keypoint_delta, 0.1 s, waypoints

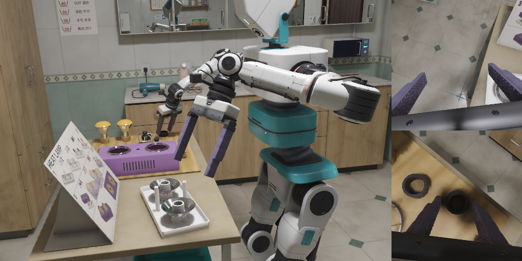R -191 585 1870, -31 88 35, 75 0 66, 63. L -20 356 854, -41 87 -29, -58 0 82, 128. Base. Camera 625, -1 30 95, 100 4 0

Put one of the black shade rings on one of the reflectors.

R496512505500499500500499500 L499500501 B500500500
